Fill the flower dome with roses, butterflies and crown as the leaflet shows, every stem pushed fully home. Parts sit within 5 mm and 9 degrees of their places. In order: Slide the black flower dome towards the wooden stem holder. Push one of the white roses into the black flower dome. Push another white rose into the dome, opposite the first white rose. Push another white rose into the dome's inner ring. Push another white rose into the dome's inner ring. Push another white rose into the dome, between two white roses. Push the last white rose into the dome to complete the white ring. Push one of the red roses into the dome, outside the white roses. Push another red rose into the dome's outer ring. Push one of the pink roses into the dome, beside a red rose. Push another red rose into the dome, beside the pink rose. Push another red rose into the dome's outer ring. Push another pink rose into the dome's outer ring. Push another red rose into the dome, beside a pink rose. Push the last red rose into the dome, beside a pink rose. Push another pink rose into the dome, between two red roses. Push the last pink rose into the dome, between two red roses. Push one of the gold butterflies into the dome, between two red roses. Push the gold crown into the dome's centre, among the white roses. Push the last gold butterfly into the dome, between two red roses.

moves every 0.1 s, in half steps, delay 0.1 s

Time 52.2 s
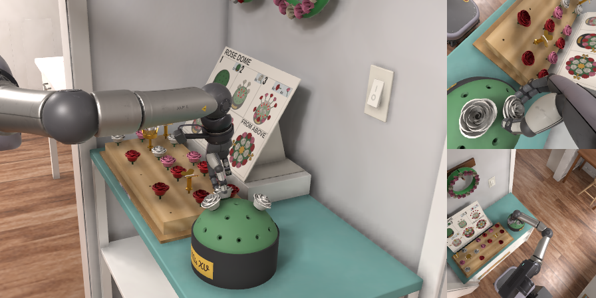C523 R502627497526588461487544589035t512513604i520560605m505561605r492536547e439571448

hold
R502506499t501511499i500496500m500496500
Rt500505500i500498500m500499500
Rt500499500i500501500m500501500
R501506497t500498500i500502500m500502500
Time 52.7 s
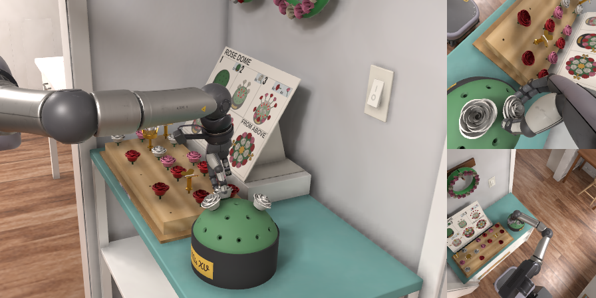C523 R502627497526588461487544589036t512512605i520560605m505561605r492536547e439571448

Rt500497500i500504500m500503500
R499498503t500496500i500504500m500504500
R490472513t500491500i500512500m500511500r500499503
R480448530502502499500i500512500m500512500r500499504
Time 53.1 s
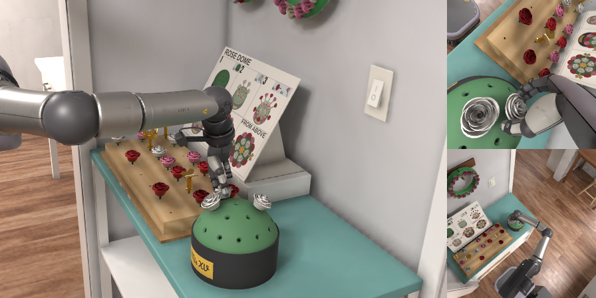C523 R502628496525588460487544589041t512510605i520563605m505564605r492536547e439571448

R466432559508510499500t500495500r500499505
R455434585515520500500i500504500r500499505
R446450611522526500500r500499504e509484516
R439470626522528502500i500501500
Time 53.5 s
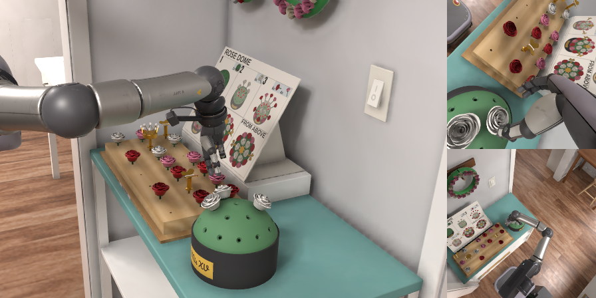C523 R497618505524590463492540591061t512502605i520576605m505576605r492534553e439568449

R436490634522528502500
R436500636522528502500
R437506638522526502500
R437510638520526503500e531474567
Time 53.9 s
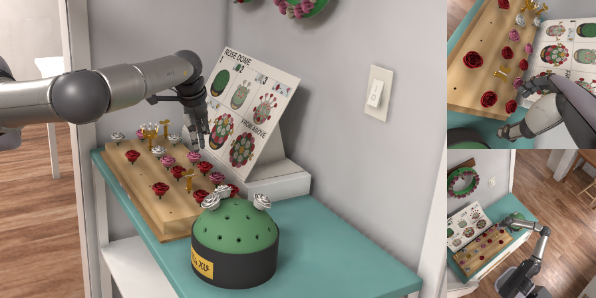C523 R486615529517594472509527596062t512501605i520576605m505576605r492534555e442563455

R437516638519526503500e533478577
R437520638519528505500
R439522637519528505500
R439524637519528505500
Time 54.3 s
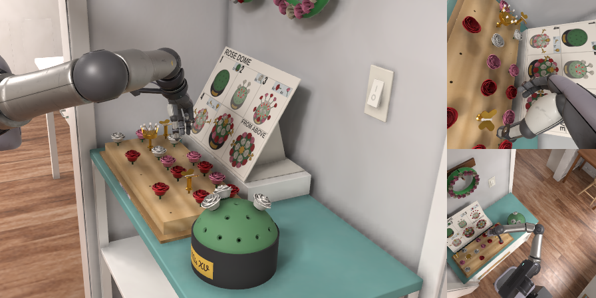C523 R475617554512597480524516596062t512501605i520576605m505576605r492534555e448558469

R438528635519528505500e517484616
R439536632520530507500e513500618
R444550624520532507500e511516617
R452564610520530507500e508532609
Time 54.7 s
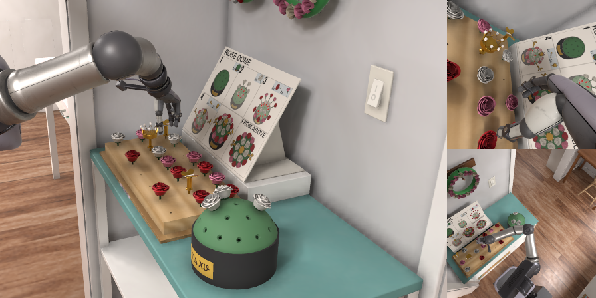C523 R465623578505599490541507591062t512501605i520576605m505576605r492534555e452555490

R466574576516524507500
R480574542510516504500
R493552516
hold
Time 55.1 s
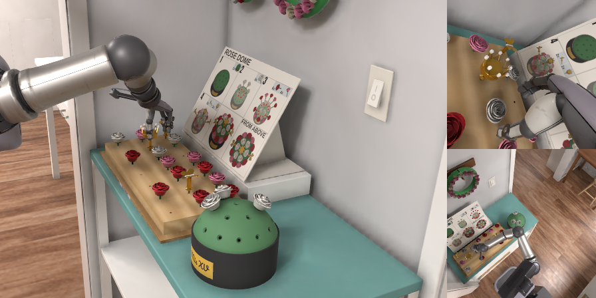C523 R458633593500600498554502584062t512501605i520576605m505576605r492534555e453561505

hold
R498500501502500499500
hold
hold
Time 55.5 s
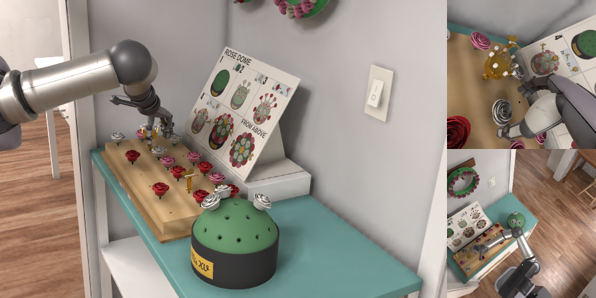C523 R458638594500600500556500583062t512501605i520576605m505576605r492534555e453563507

R498522501t500503500i500495500m500496500
R498542501t500504500i500494500m500495500
R498544501499502498500t500504500i500494500m500495500
R498530501t500504500i500494500m500495500
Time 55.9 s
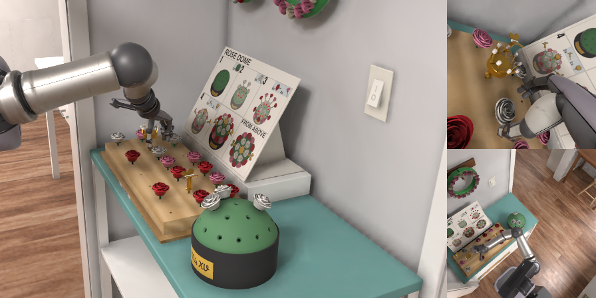C523 R457642594500600500556500583057t512504605i520573605m505573605r492534555e454565507

R498516501t500504500i500495500m500495500
R498506501500500500500t500504500i500495500m500495500
Rt500504500i500495500m500495500
Rt500504500i500495500m500495500
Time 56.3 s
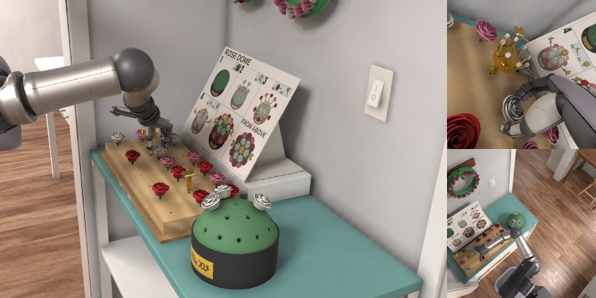C523 R458646595500600500556500583046t512508605i520566605m505567605r492534555e454567509

Rt500504500i500495500m500495500
Rt500504500i500495500m500495500
Rt501500500i500501500m500495500
R497498499t501502500i500499500m500499500
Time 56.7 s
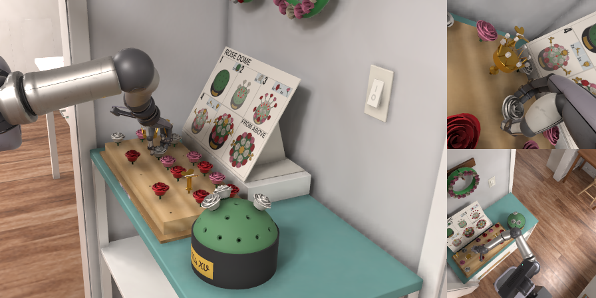C523 R458646595500600500556500583038t512511605i520561605m505562605r492534555e454567509

R497488499t501507499i499497499m500499499r500500499
R497474499t500512499i499495499m500497499r500500497
R498450501t500509499m500497499
R498430501t500509499i500495499m500496499e492462486
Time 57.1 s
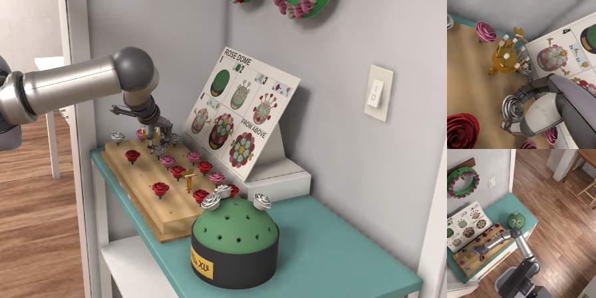C523 R458645594500600500556500583037t513512605i520561605m505561605r492534554e454566508

R498418501m500495499r500500498e492460480
R498422501r500500498
R498446501t500509499r500500498
R498472501t500510499r500500498
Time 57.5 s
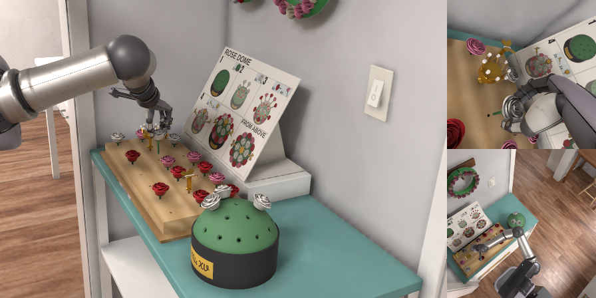C523 R458631594500600500556500583036t513512605i520561605m505561605r492534551e453559505

R498492501r500501498
Rr500501498
Ri499494500
R497494499t501511498i499494499r500501499
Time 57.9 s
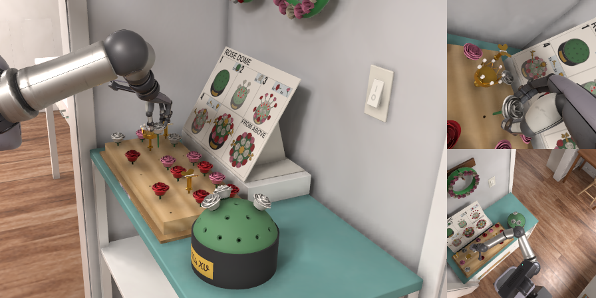C523 R458628594500600500556500583036t512512605i520561605m505561605r492535549e452557505

R501470493501504502500m500495498r500501499
R509442479503508503500
R528426446507514506500t501512499r500501499
R546424410510520509500m500495499e495484387
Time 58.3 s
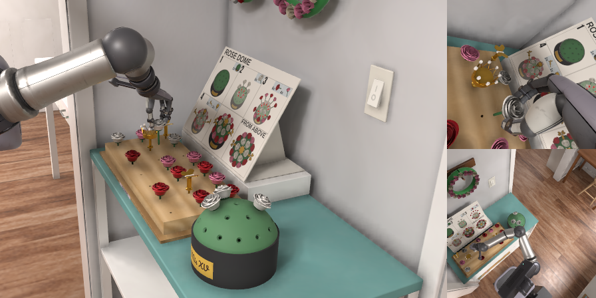C523 R458624593499600501558500581036t512512604i520560605m505561605r492536547e451555502

R560436381511524511500e492500363
R567448367511524511500e485516355
R570460364508522510500e475526359
R569466362506520510500e466534367
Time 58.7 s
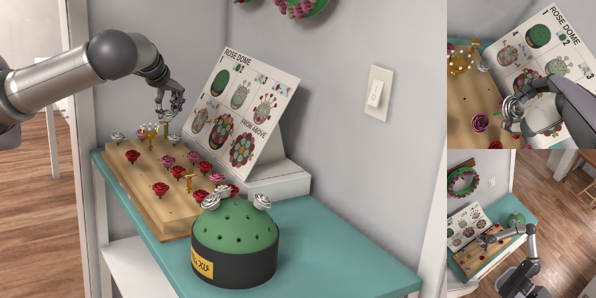C523 R468611574494599508568498573036t512512605i520560605m505561605r492536547e450554479

R571472361506520510500e459542378
R571476361506520510500e456550391
R573480360506520510500
R573482360506518510500
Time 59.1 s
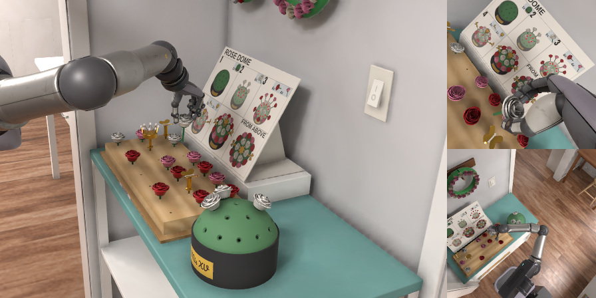C523 R481606549489598515577499563036t512512605i520560605m505561605r492536547e443561456

R572484359506518510500
R570486359505520511500
R570488359505520511500
R572490359505520513500
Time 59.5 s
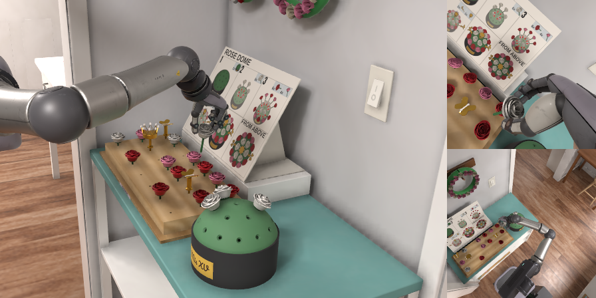C523 R494603523485597521584502554036t512512605i520560605m505561605r492536547e434570443

R572494359505520513500
R573498360505520513500
R573502360503520514500
R573510360504522516500
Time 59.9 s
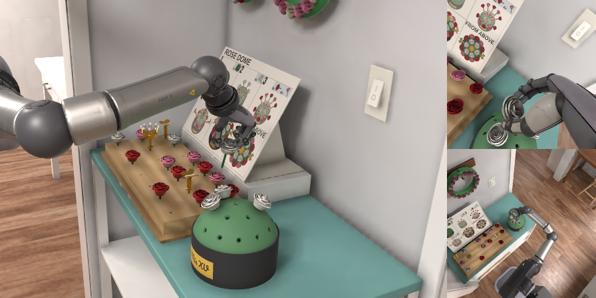C523 R507602497480594527590507543036t512512605i520560605m505561605r492536547e431573440

R568522365505524517500
R560536376505524517500
R539554420503522514500e533510528
R515564464502516510500
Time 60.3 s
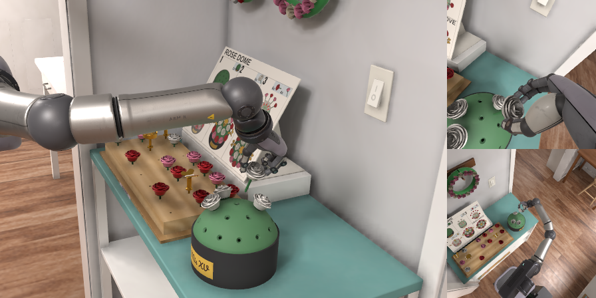C523 R518605475474591533593515532036t512512605i520560605m505561605r492536547e436571444

R500548494500510506500
R496522502
hold
hold
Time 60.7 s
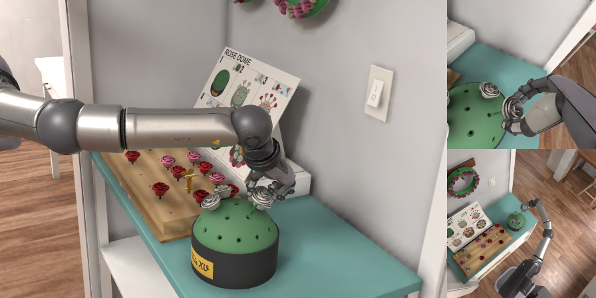C523 R521614468472588537595520524036t512512605i520560605m505561605r492536547e438574446

hold
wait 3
R497496503
hold
hold
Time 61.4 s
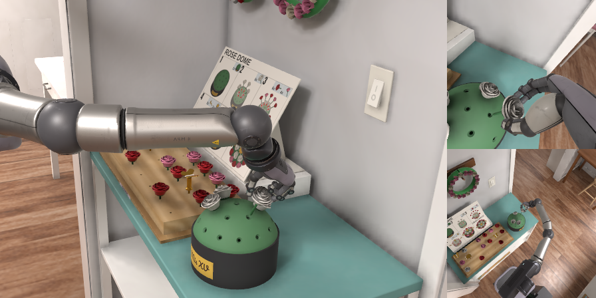C523 R521614468472589537595520524036t512512605i520560605m505561605r492536547e438574446

hold
R497500503
R495504504
R494506507502500499500
R494508507
R494510507
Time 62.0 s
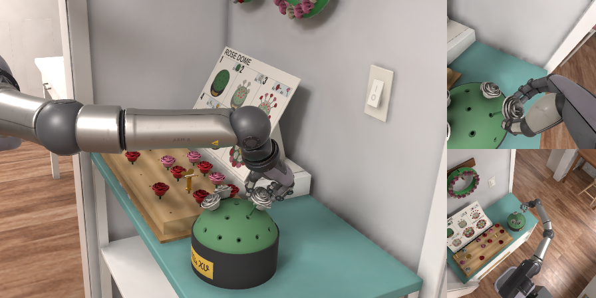C523 R521615469472589537595520524036t512512605i520560605m505561605r492536547e437574445

R494512507
R494510507
R494510507
R494510507
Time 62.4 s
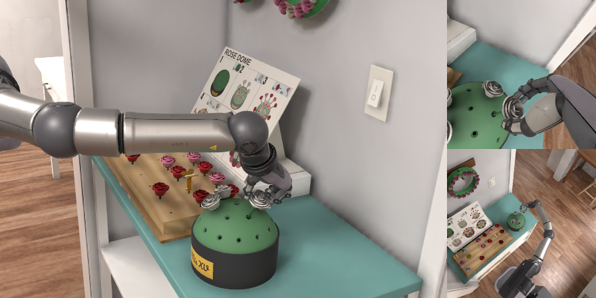C523 R520617469472588538595520524036t512512605i520560605m505561605r492536547e436575444

R494510507
R494510507
R494510507
R494512507
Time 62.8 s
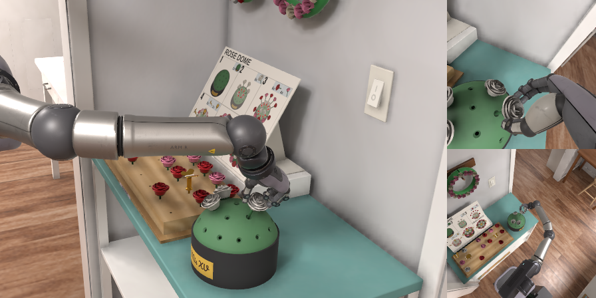C523 R520619470472588538595520524036t512512605i520560605m505561605r492536547e436576443

R494512507
R494510507
R494510507
R494510507
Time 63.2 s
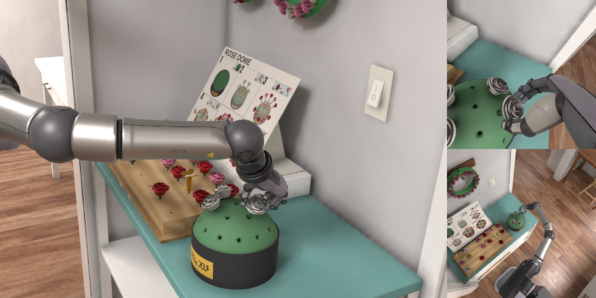C523 R519622471472588538595520524036t512512605i520560605m505561605r492536547e435576443

R494510507
R494510507
R494510507
R496510506
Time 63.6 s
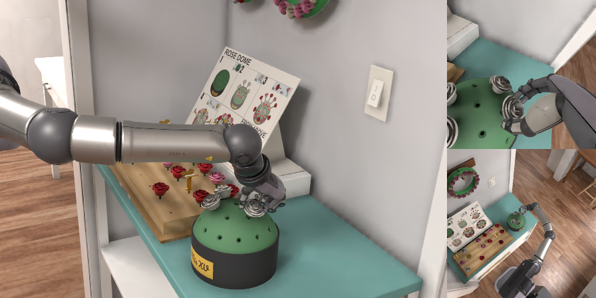C523 R518624472472588537595520524036t512512605i520560605m505561605r492536547e435577442

R496510506
R494510507
R494510507
R494508507
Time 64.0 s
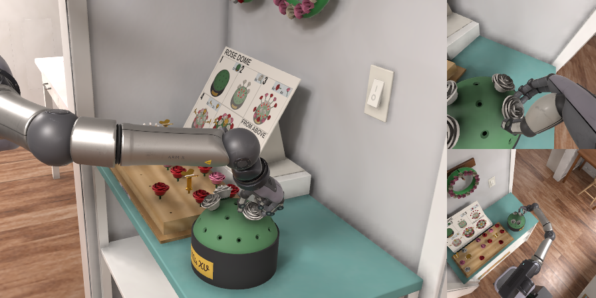C523 R518626473472588538595520524036t512512605i520560605m505561605r492536547e434577442

R495506504
hold
R499498503
hold
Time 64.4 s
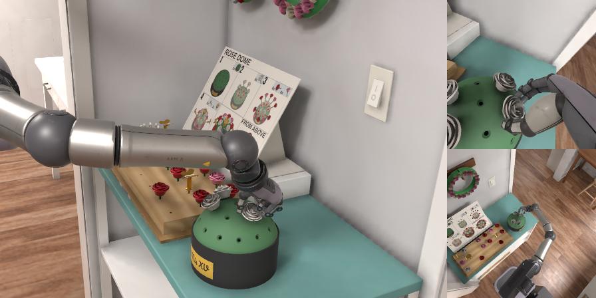C523 R517627474473588538595519524036t512512605i520560605m505561605r492536547e434578442

hold
hold
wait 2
R498502501t501509499i500496500m500496499
Rt500503500i500499500m500499500
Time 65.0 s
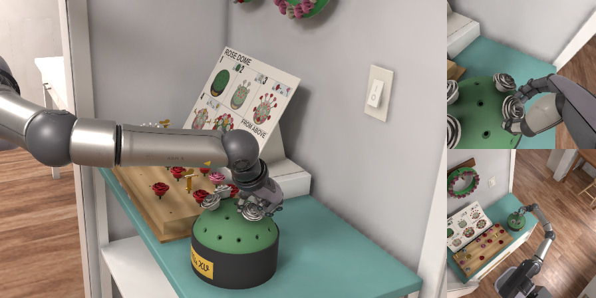C523 R518627474472588538595520524036t512512605i520560605m505561605r492536547e434578442

R497502503t500499500i500501500m500501500
R497502503t500498500i500502500m500502500
Rt500497500i500504500m500504500
R500496500t500496500i500505500m500506500
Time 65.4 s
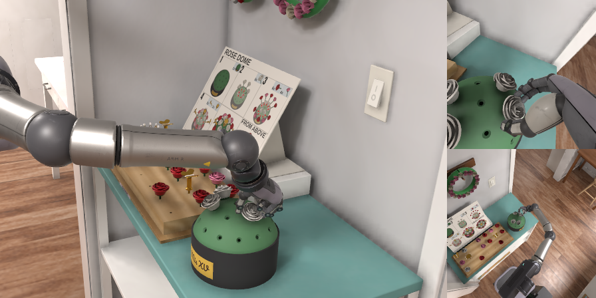C523 R517627474472588538595520524040t512510605i520562605m505563605r492536547e434578442

R505472491t500490500i500513500m500513500r500499504
R509448490498496496500t500493500
R500432522498486490500i499508500r500499504
R483434565497476482500m500503500r500499504
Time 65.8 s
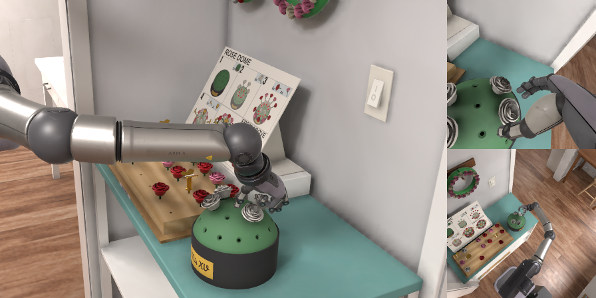C523 R518623472472589537595520524058t512503605i521573606m505574605r492535550e435577442

R466450609496470480500r500499504
R454470631496470480500r500499504
R447488642495472483500
R446496645496474484500
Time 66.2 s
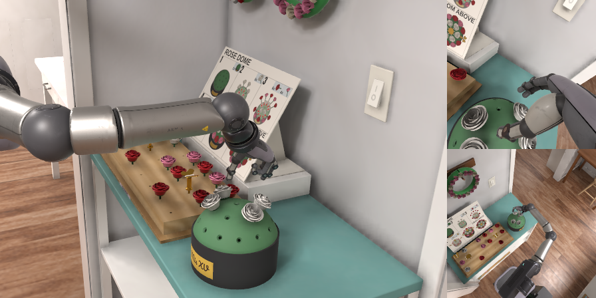C523 R513614491477593530591509541062t512502605i520576606m505577605r492534555e433575441

R446500645497476486500
R446502643497478488500
R446504643497478488500e532480537
R446506643497478488500e538478547
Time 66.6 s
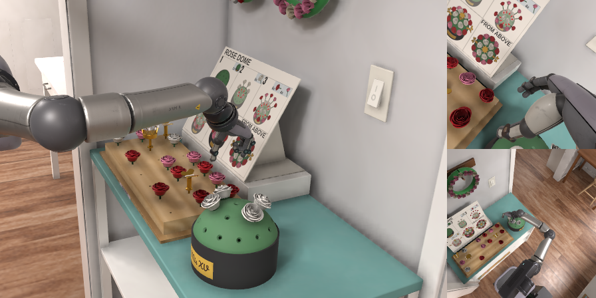C523 R504614517482595524584503554062t512502605i520576606m505577605r492534556e435572444

R446508643497478488500
R446508643495478489500
R445510641495478489500
R445510641495478489500e543468590
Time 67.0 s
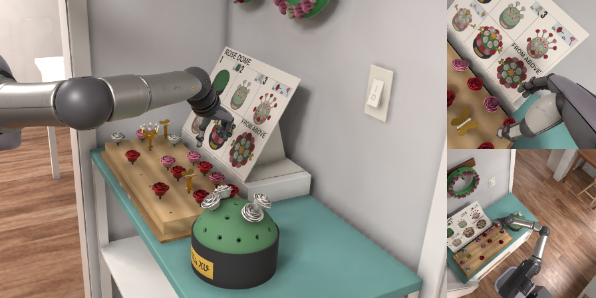C523 R495616542486597519576499565062t512502605i520576606m505577605r492534556e443567454

R445512641495478489500e541474600
R446512643495478489500
R446514643494478491500
R444514644494476491500
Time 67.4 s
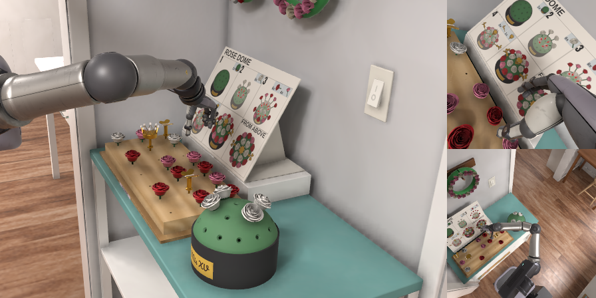C523 R486618568490599514566496575062t512502605i520576606m505577605r492534556e451561472

R445516641494476490500e513496628
R445520641494476490500e505508630
R446524638494476490500e498518633
R446528638494474490500e488528634
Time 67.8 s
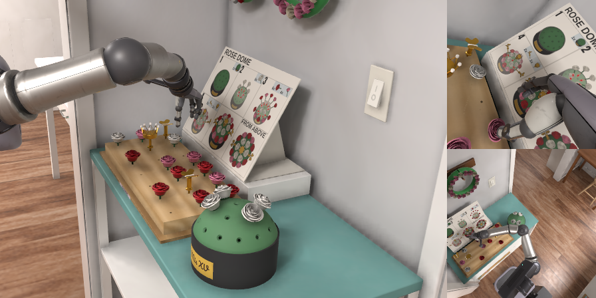C523 R477622593493599508553497584062t512502605i520576606m505577605r492534556e454559496

R447540631492472490500e480542631
R453552618492472490500e473554621
R467562584493476492500e476556590
R482566546495482493500e484548556
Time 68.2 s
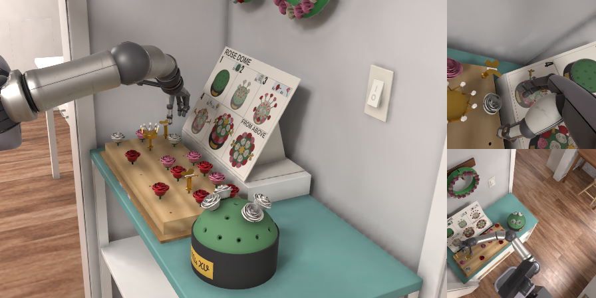C523 R468630616498600501538500592062t512502605i520576606m505577605r492534556e451566520

R494546517e493530525
R499522503e499514507
Re502508499
hold
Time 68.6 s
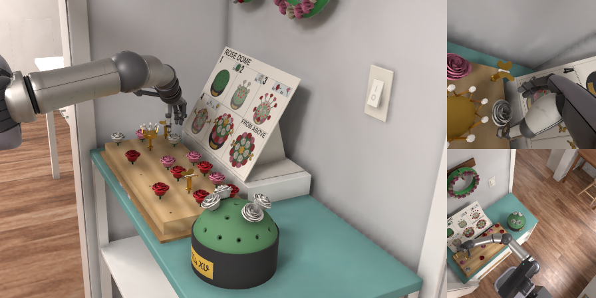C523 R467638620500600500532500595062t512502605i520576606m505577605r492534556e449573527

hold
R498522501t501503500i500497500m500496500
R497544499t501504500i500496500m500495500
R497548499m500495500
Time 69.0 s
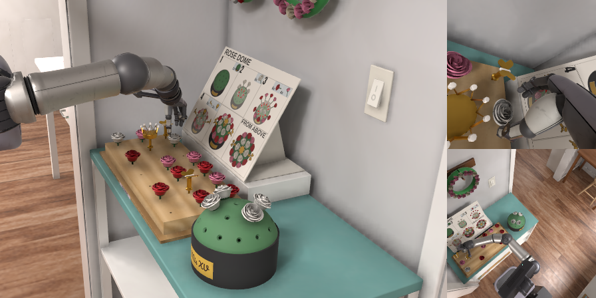C523 R467640620500600500533500595059t512503605i520575606m505575605r492534556e449574527

R497534499t500504500i500496500m500495500
R498516501t500504500i500496500m500495500
Rt500504500i500496500m500495500
Rt500504500i500496500m500495500
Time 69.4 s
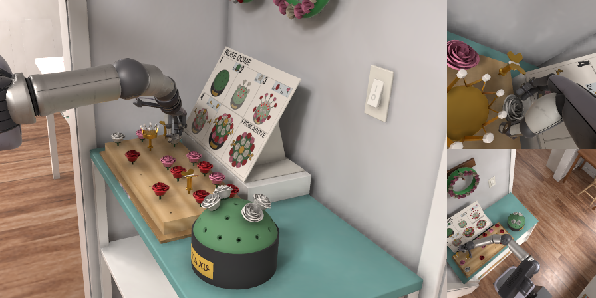C523 R467646620500600500533500595049t513508605i520570606m505568605r492534556e448577528

Rt500504500i500495500m500495500
Rt500504500i500495500m500495500
Rt500504500i500495500m500495500
Rt500504500i500494500m500497500
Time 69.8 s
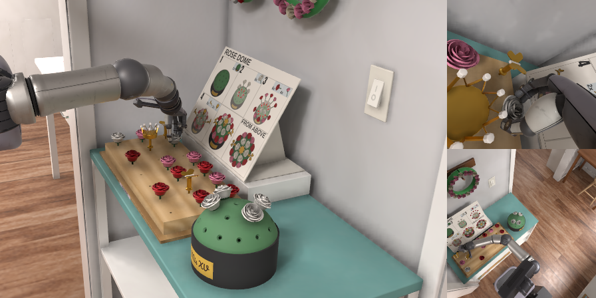C523 R467646620500600500533500595039t513511605i520564606m505563605r492534556e448577528

Rt500499500i500494500m500500499
R497488499t500502500i500499500m500499500
R497474499t500507499i500498499m500496499r500500499
R497450499t501511499i500497499m500495499r500500497
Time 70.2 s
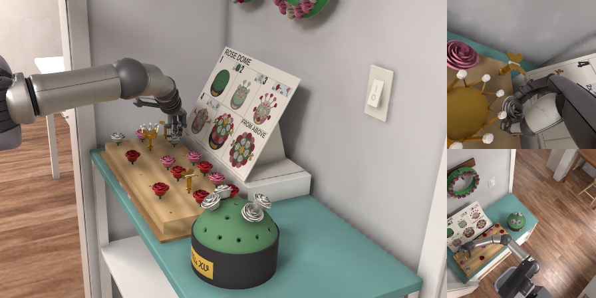C523 R467645620500600500533500595038t513511605i520561606m505562605r492534556e448577528

R497430499
R498418501i500495499m500495499
R500420500t500509499r500500498e500468489
R498444501i499495499m500494499r500500498
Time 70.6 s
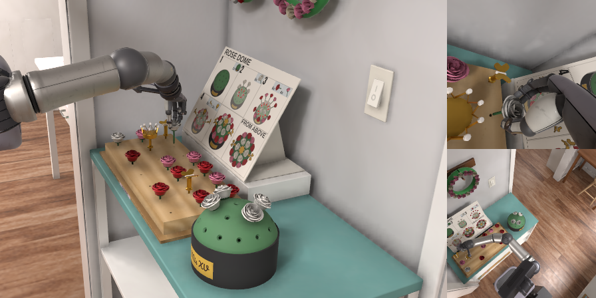C523 R467633620500600500533500595036t513512605i520561605m505561605r492534553e448571527

hold
R497492499t500510498r500500498
Rr500500498
Rt500511498r500500498
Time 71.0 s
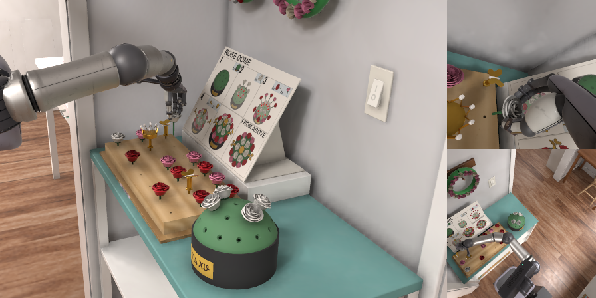C523 R467628620500600500533500595036t513512604i520561605m506561606r492534550e448568526

Rr500501498
Rt501511499m500494498
hold
R497500499i499495499r500501499
Rt500512498
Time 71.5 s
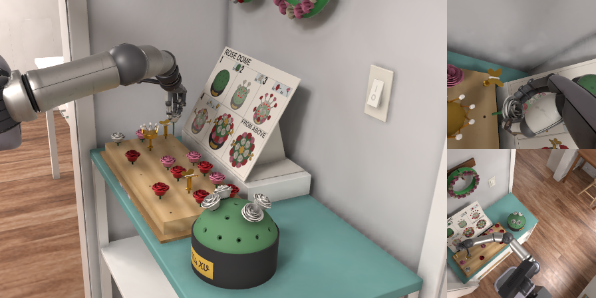C523 R467628620500600500533500595036t513512604i520561605m506561605r492535548e448568526

hold
hold
R501470493498500501500i500494499
R508442482496500502500
R525426449491500504500
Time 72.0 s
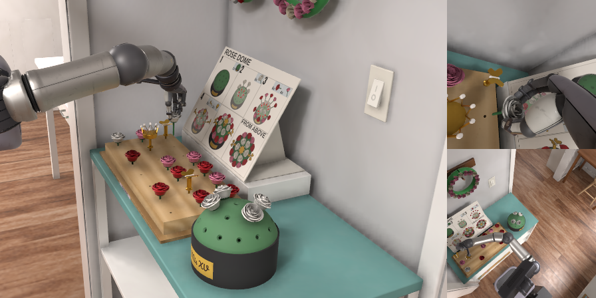C523 R467628620500600500533500595036t513513604i520561605m506561605r492536547e449568525

R543428416487500505500e519472436
R557440386485500506500e526480416
R565454372484500509500
R567464367484500509500
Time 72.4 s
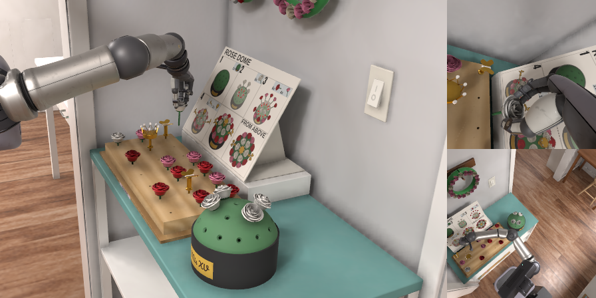C523 R474615607497600493533507594036t513513604i520560605m506561605r492536547e451562515

R568470365486500508500
R568476365485498506500e509498415
R568478365485498506500t501513499m499493498e506508420
R568480365485500506500e504510429
